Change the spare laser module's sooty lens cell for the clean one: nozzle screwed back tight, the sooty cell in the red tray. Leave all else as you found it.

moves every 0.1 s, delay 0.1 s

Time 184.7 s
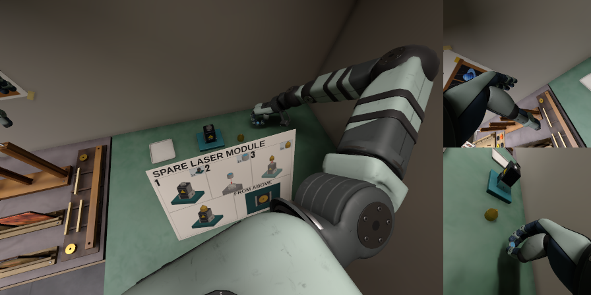C560 R534653373500600500406500534008t513529604i520549605m505549605r491536547e581553326 L396564313500600500548500412081t513510603i518411604m503411605r489410602e453500240 E471560

R456485487500488500500
R457483487500485500500
R458481487500484500500
R459478487500483500500
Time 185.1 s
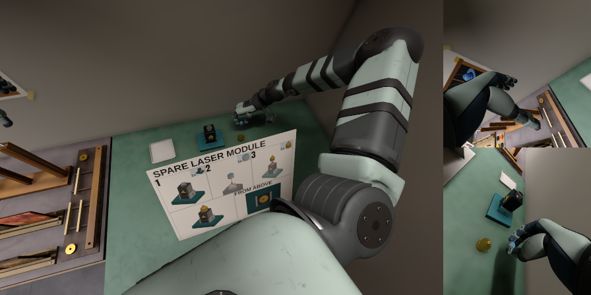C560 R515647368500600500401500514008t513529604i520549605m505550605r491536547e571547329 L396564313500600499548499412081t513510603i518411604m503411605r489410602e453500239 E471560

R459476487500483501500
R460477487500485501500
R460480486500486500500e474492504
R458483485500487500500
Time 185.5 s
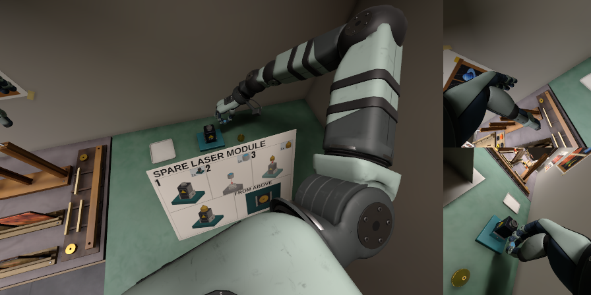C560 R498637363500600500400500490008t513529604i520549605m505550605r491536547e560541331 L396564313500600499548499412081t513510603i518411604m503411605r489410602e453500239 E471560

R464491487500488500500
R473500491500489500500
R484504494500493500500i498493497
R494502497500497501500
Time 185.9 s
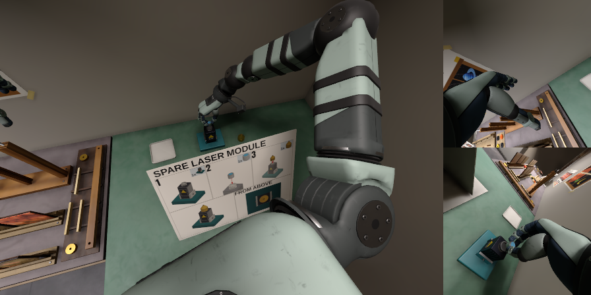C560 R486636359500600500403500475008t513529604i520549605m505550605r491536547e550541333 L396564313500600500548499412081t513510603i518411604m503411605r489410602e454500239 E471560

hold
hold
hold
hold
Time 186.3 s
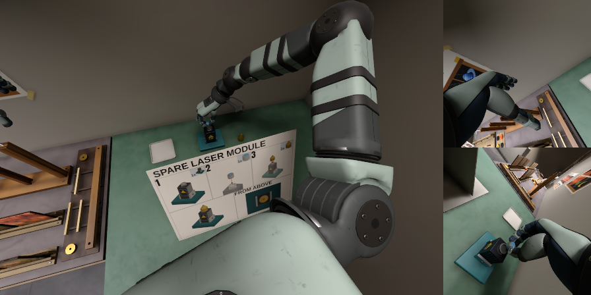C560 R485636359499600500403499474008t513529604i520549605m505550605r491536547e550542333 L396563313500600500548500412081t513510603i518411604m503411605r489410602e453500239 E471560

hold
hold
hold
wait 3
R500500499500500499500
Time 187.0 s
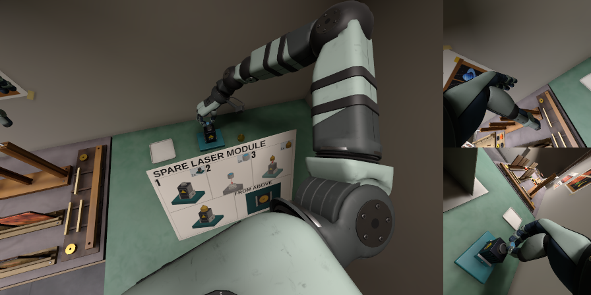C560 R485636359499600500403500475008t513529604i520549605m505550605r491536547e550542333 L396564313500600500548499412081t513510603i518411604m503411605r489410602e454500239 E471560

hold
hold
hold
R503501498
R505504498
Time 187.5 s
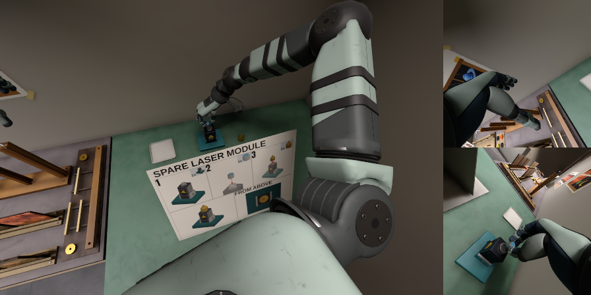C560 R486636359500600500403500475008t513529604i520549605m505550605r491536547e550542333 L396564313500600500548499412081t513510603i518411604m503411605r489410602e454500239 E471560

R503505499
R501504499
hold
R500500498
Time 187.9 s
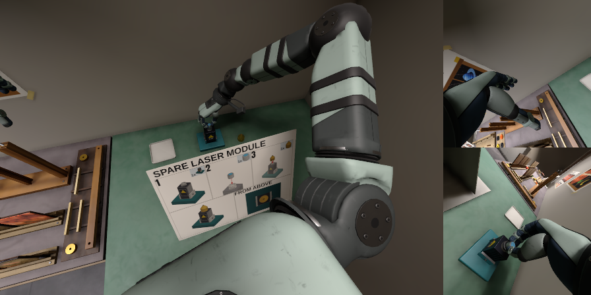C560 R487639359500600500403500475008t513529604i520549605m505550605r491536547e550543333 L396564313500600500548499412081t513510603i518411604m503411605r489410602e453500239 E471560

hold
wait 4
R499500499
hold
R499500498
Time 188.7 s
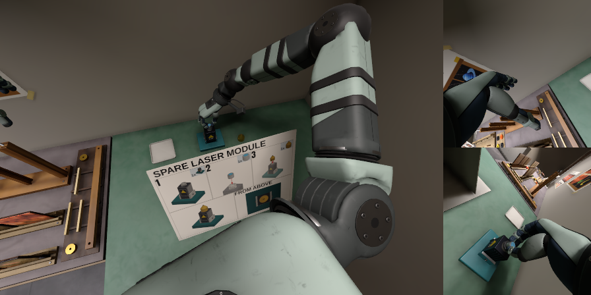C560 R487639359500600500403500475008t513529604i520549605m505550605r491536547e550543333 L396564313500600500548499412081t513510603i518411604m503411605r489410602e454500239 E471560

R499501498
hold
R500501499
R500501499
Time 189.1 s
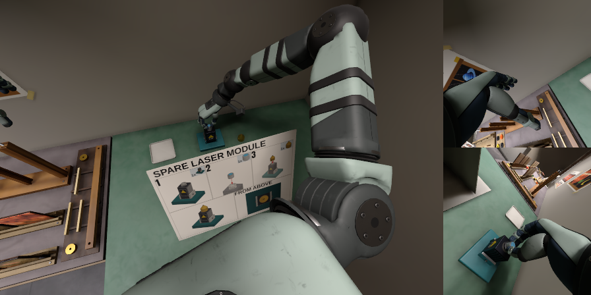C560 R487639359500600500403500475008t513529604i520549605m505549605r491536547e549544334 L396564313500600500548499412081t513510603i518411604m503411605r489410602e454500239 E471560

R500501499
hold
hold
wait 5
Rt500507498i499496499m500496499
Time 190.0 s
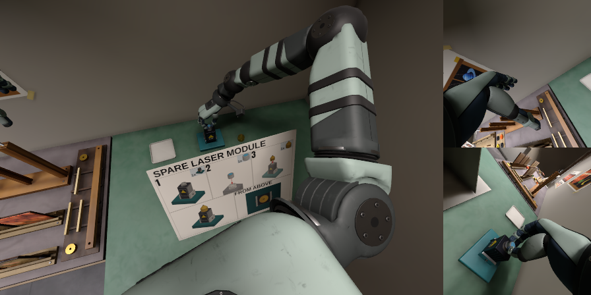C560 R487640359500600500403500475008t513529604i520549605m505549605r491536547e549544334 L396564313500600500548499412081t513510603i518411604m503411605r489410602e454500239 E471560

Rt500499500i500499500m500499500
Ri500501500m500501500
hold
Rt500500499i500501500m500502500
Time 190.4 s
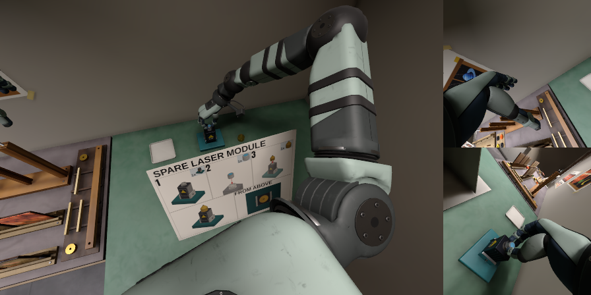C560 R487640359500600500403500475012t513526605i520551605m505550605r491536547e549544334 L396564313500600500548499412081t513510603i518411604m503411605r489410602e454500239 E471560

Ri500502500m500502500
Rt500495500i500506500m500507500
Rt500492500i500509500m500511500r500499504
Rt500493500i500507500m500510500
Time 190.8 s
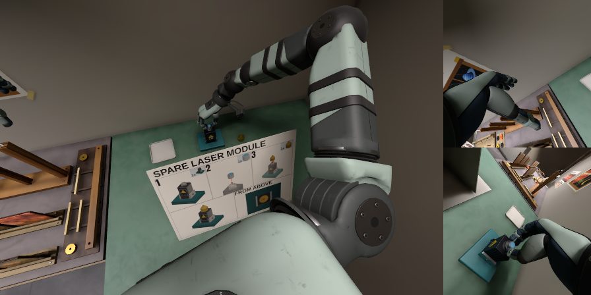C560 R487640359500600500403500475021t513522604i520556605m505556605r491536547e549544334 L396564313500600500548499412081t513510603i518411604m503411605r489410602e454500239 E471560

Rt500497500i500503500m500504500r500500505
Rm501500500r500499505
hold
Rm500499500r500499503
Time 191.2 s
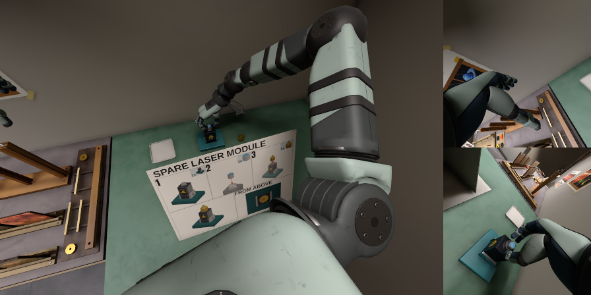C560 R487640359500600500403500475028t512519604i520559605m505560605r492534554e549544334 L396564313500600500548499412081t513510603i518411604m503411605r489410602e454500239 E471560

hold
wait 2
R500490498t500496500i500504500m500504500
R502482499t500492500i500508500m500507500
R513478500t500491500i500509500m500508500
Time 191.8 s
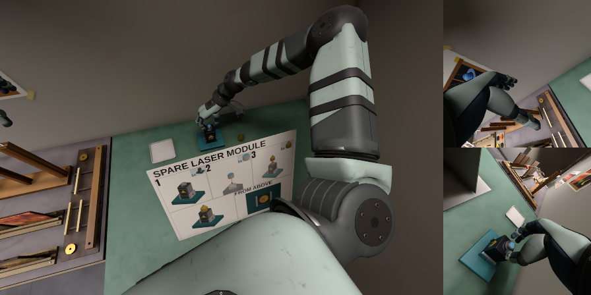C560 R487637359500600500403500474031t512518604i520561605m505562605r492534555e550541333 L396564313500600499548499412081t513510603i518411604m503411605r489410602e454500239 E471560

R526480501500499500500
R540487502
R550496504500499500500
R552508504500499500500
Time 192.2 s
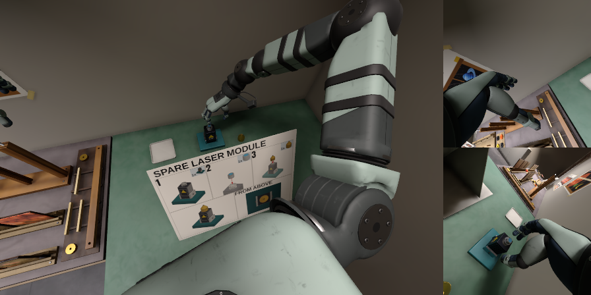C560 R500631360500600500404500474046t512510604i520569605m505568605r492534555e562537329 L396564313500600500548499412081t513510603i518411604m503411605r489410602e454500239 E471560

R549518503500499500500e524512498
R536531502500498500500e514522505
R522541501
R511540500
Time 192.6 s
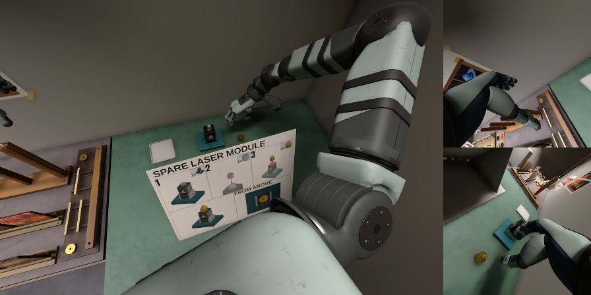C560 R518641362500600500404499471046t512510604i520569605m505568605r492534555e568545330 L396563313500600500548500412081t513510603i518411604m503411605r489410602e453500240 E471560

R503530499
R500515498
hold
R500499498
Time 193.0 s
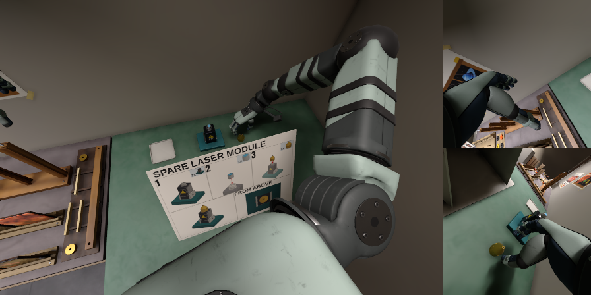C560 R520652362500600500404500471046t512510604i520569605m505568605r492534555e567551332 L396564313500600499548499412081t513510603i518411604m503411605r489410602e453500239 E471560

hold
hold
hold
R499499499
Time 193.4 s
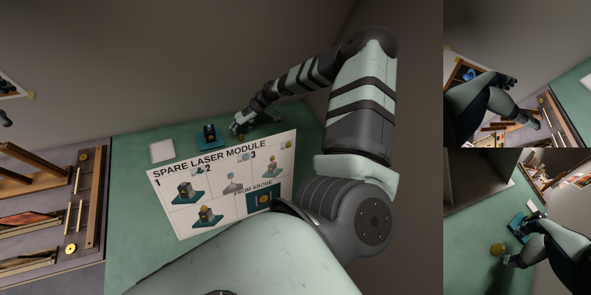C560 R520652362500600500404500471046t512510604i520569605m505568605r492534555e567551332 L396564313500600500548500412081t513510603i518411604m503411605r489410602e453500239 E471560

hold
hold
hold
R500510498t500504500i500496500m500497500
R500521499t500503500i500499500m500499500
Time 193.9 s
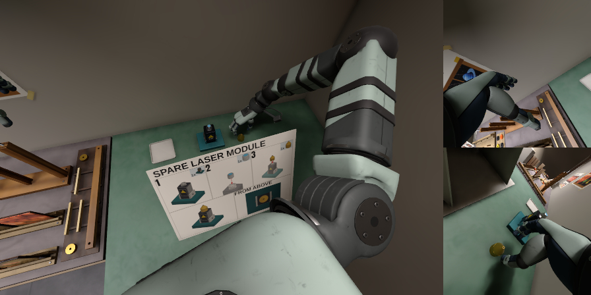C560 R520654362500600500404500471045t512511604i520568605m505568605r492534555e566552333 L396564313500600500548500412081t513510603i518411604m503411605r489410602e453500240 E471560

R500524499t501507500i500497500m500497500r500500499
R500522499t500502500i500498500r500500501
R500517498t500502500r500500501
R500511498t500507499i500495500m500496500r500500499
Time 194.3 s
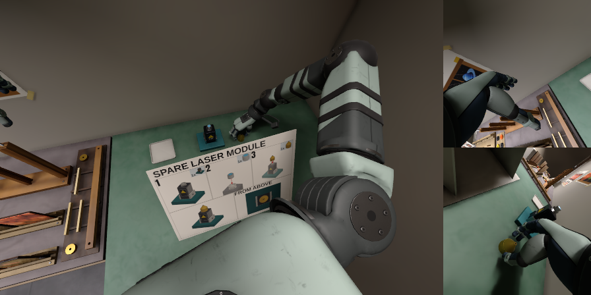C560 R520664362500600500404500471038t513515604i520565605m505565605r492534556e564559335 L396564313500600499548499412081t513510603i518411604m503411605r489410602e453500239 E471560

R500505499t500499500i500499500m501500500r500500499
R500502499t500505500i500497500m500497500
Rt500497500i500501500m500500501r500500501
Rt500498500m500500501
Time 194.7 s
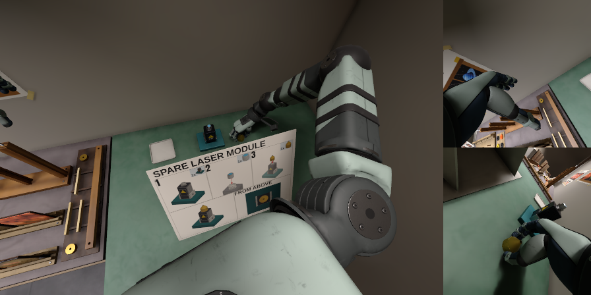C560 R520666362500600500404500471032t513518604i520562605m505563605r492534555e563561335 L396564313500600500548500412081t513510603i518411604m503411605r489410602e453500239 E471560

Rm500501500
hold
Rt500501500i500498500m500497499
Rt500505500i500495500m500495500
Rm500495500
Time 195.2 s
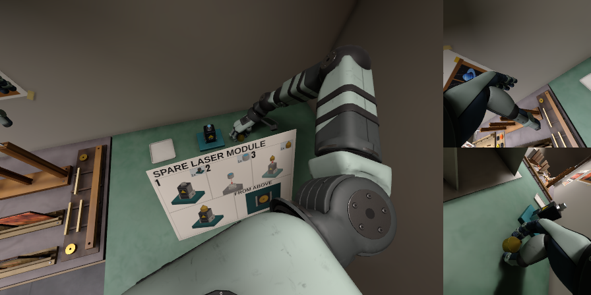C560 R520666362500600500404500471032t513517604i520561605m505561605r492534556e563561335 L396564313500600500548499412081t513510603i518411604m503411605r489410602e453500239 E471560

Rt500504500i500495500m500495500
Rt500504500i500495500m500495500
Rt500499500i500499500m500495500
Rt500499500i500499500m500499500
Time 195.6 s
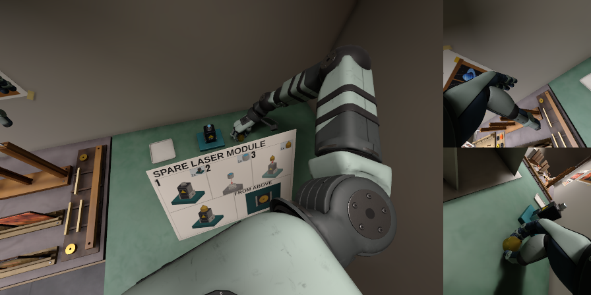C560 R520666362500600500404500471026t513519605i520558606m505556606r492534556e563561335 L396564313500600500548499412081t513510603i518411604m503411605r489410602e453500239 E471560

Rt501507499i499496499m500498499r500500499
Rt501515497i499493498m500496498r500500497
Rt501516496i499493498m500495498
R499497498t501516496i499492498m500493498
R499491498i499491498r500500498
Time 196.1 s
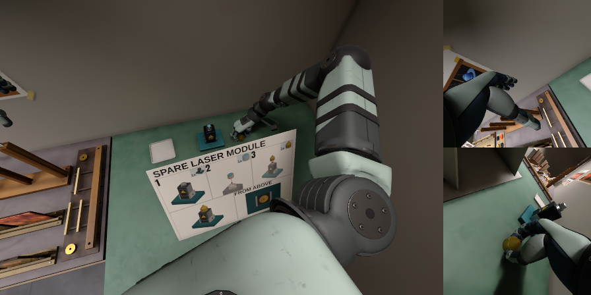C560 R520665362500600500404500471023t512521604i520557605m505556605r492534553e563561335 L396564313500600499548499412081t513510603i518411604m503411605r489410602e453500239 E471560

R500482499m499493497r500500498
R499471499500499500500t502516496r500500498
R498462499500497500500t502517495m500492497r500500498
R495457499500495500500i499491497m500493497r500500498
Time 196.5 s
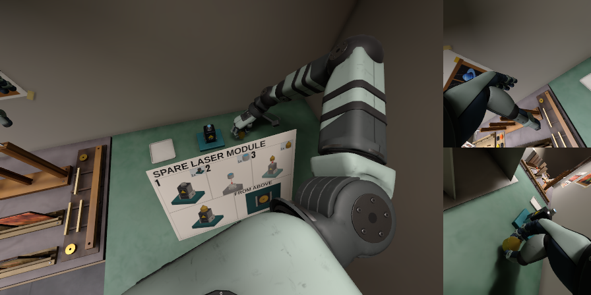C560 R520657362500600500405500470022t512521604i520557605m505555605r492534551e565555334 L396564313500600499548499412081t513510603i518411604m503411605r489410602e453500239 E471560

R491456498500493500500r500501498e500474492
R486457497500492500500r500501498
R480459497500491499500
R474463497500489499500
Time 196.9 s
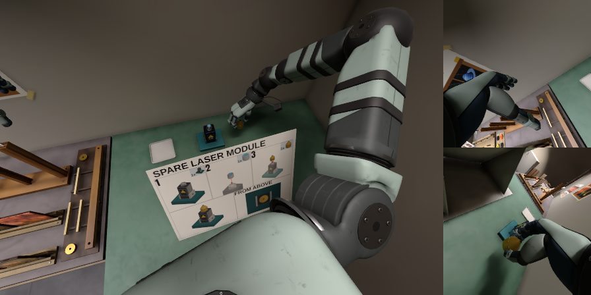C560 R514636361500600500409500459022t513521604i520557605m505555605r492535548e563540329 L396563313500600499548499412081t513510603i518411604m503411605r489410602e453500239 E471560

R468468496500487500500r500501499
R462475495500486500500
R459483495500485500500
R458492495499482500500
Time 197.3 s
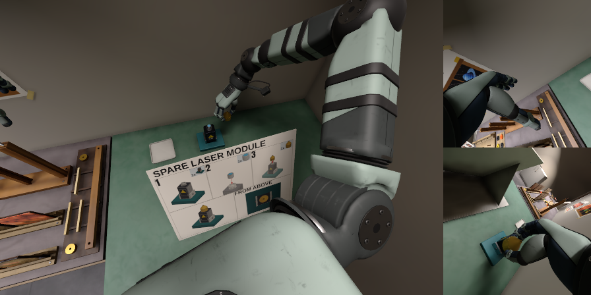C560 R498626360500600500419500441022t513521604i520557605m505555605r491536547e552536330 L396563313500600500548499412081t513510603i518411604m503411605r489410602e453500239 E471560

R461499495500481500500
R472506496500482501500
R485510497500485501500
R495508497500491500500
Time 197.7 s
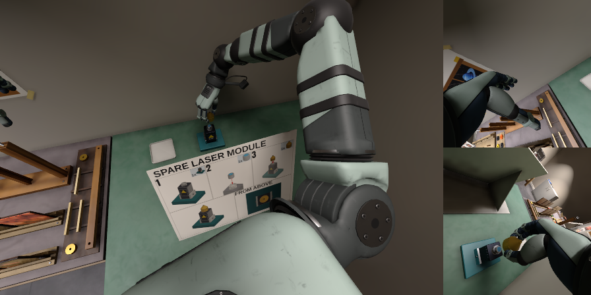C560 R487628359500600500437500422022t513521604i520557605m505555605r491536547e538541333 L396564313500600500548499412081t513510603i518411604m503411605r489410602e454500239 E471560

hold
hold
hold
hold
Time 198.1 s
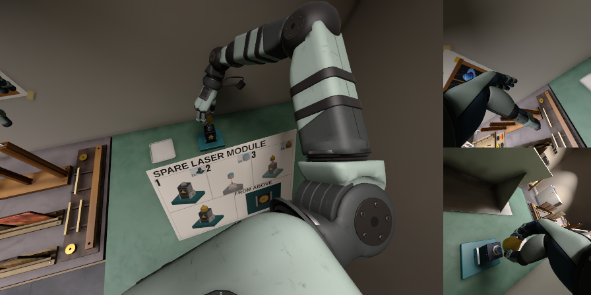C560 R486628359500600500440500420022t513521604i520557605m505555605r491536547e537542333 L396563313500600500548500412081t513510603i518411604m503411605r489410602e454500239 E471560

hold
hold
hold
R500508500
R500517501
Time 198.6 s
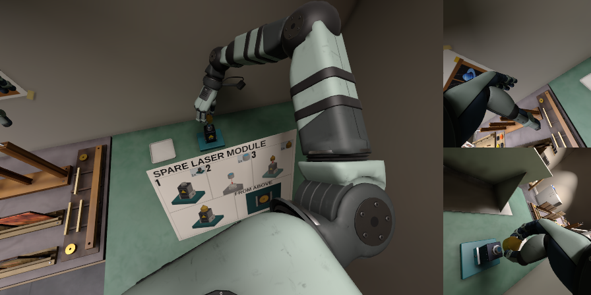C560 R486630359500600500439500420022t513521604i520557605m505555605r491536547e537543333 L396563313500600500548500412081t513510603i518411604m503411605r489410602e454500239 E471560

R500520500
R500517499
R500513498
R500509498501501501500
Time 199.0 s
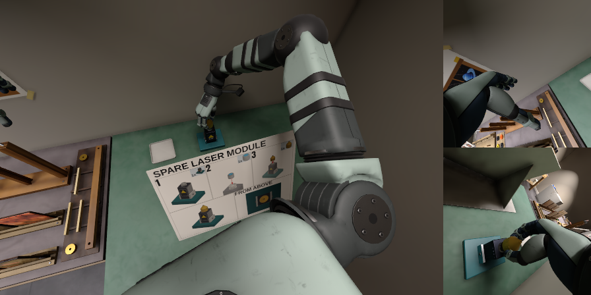C560 R486638359500600500440500420022t513521604i520557605m505555605r491536547e535548335 L396563313500600499548499412081t513510603i518411604m503411605r489410602e454500239 E471560

R500505498500506500500
R501503499500512500500
R500502499500519500500
R500502498500525500500
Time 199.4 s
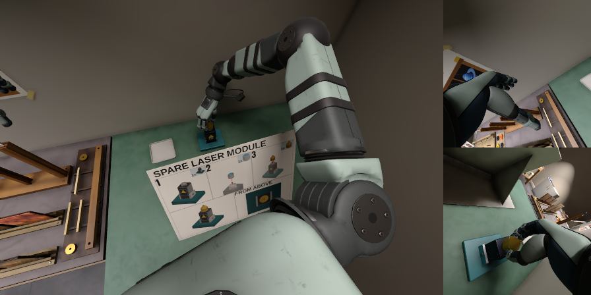C560 R486640359500600500427500432022t513521604i520557605m505555605r491536547e539548335 L396563313500600500548499412081t513510603i518411604m503411605r489410602e454500239 E471560

R500501498501528500500e524495499
R500499498501526500500
R500498498500516500500
R499498498500506500500
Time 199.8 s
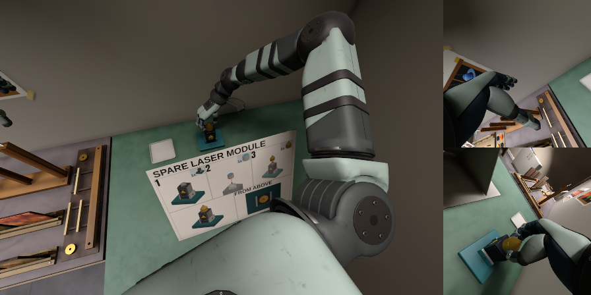C560 R486641359500600500408500461022t511521604i521556605m505555605r491536547e547546335 L396563313500600500548500412081t513510603i518411604m503411605r489410602e453500239 E471560

R499498498
Rt504518495i498491498m500493498
hold
hold
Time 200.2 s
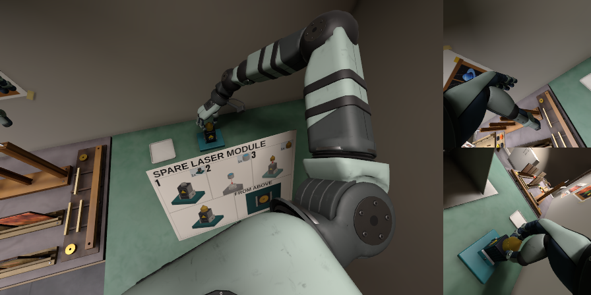C560 R486641359500600500408500461022t512521604i520556605m505555605r491536547e547546334 L396563313500600499548499412081t513510603i518411604m503411605r489410602e454500239 E471560

hold
hold
R499499498500504500500
R499499498500524500500
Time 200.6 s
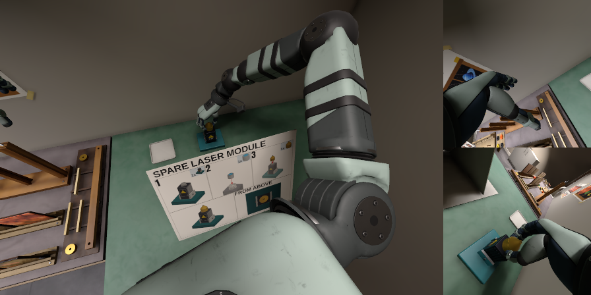C560 R486641359500600500407500463022t512521604i520556605m505555605r491536547e548546334 L396563313500600499548499412081t513510603i518411604m503411605r489410602e454500239 E471560

R499499498500546499500
R500499497500557499500e522495495
R500499497500559500500
R499499497500556500500
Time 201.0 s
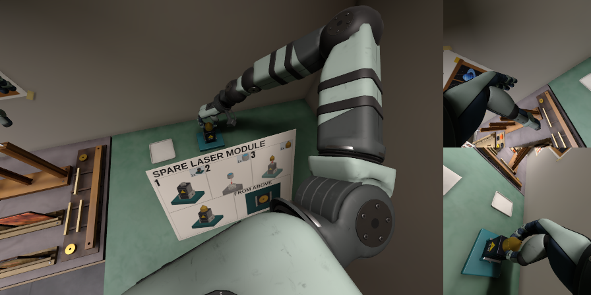C560 R486641359500600500407500537022t511520604i520556605m505555605r491536547e555543332 L396563313500600500548500412081t513510603i518411604m503411605r489410602e453500239 E471560

R499499497500551499500e481495501
R499499497501548499500t506518495i499492498
R500499497501547499500e454496501
R500499497501546499500
